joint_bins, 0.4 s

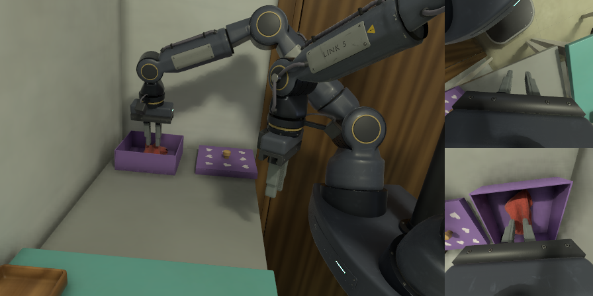R joints 8 44 -7 65 -27 68 97, 574 -387 71, -4 -17 -99, 99 -17 -1, 16. L joints -42 28 5 111 -19 58 23, 314 -23 123, 0 0 -100, 60 80 0, 26. Torso joints 427. Base. Camera 528 574 445, -15 -92 -37, -99 13 10

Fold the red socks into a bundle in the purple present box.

138 139 125 130 128 110 124 47 128 128 128 128 128 128 128 61 128 128 128 128
